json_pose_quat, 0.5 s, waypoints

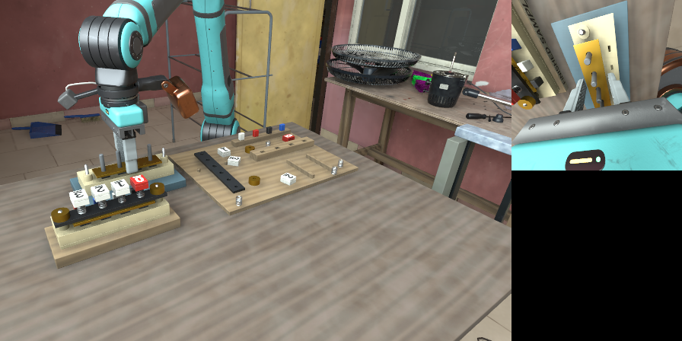R 414 -621 64, 0 0 -100, -97 25 0, 41. Camera 1017 -971 402, -55 69 -47, 77 64 5
{"arm": {"position": [0.414, -0.621, 0.064], "rotation": [0.000, 0.611, -0.792, -0.001], "gripper": 0.041}}

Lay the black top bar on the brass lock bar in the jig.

{"arm": {"position": [0.444, -0.571, 0.118], "rotation": [0.008, 0.398, -0.917, -0.011]}}
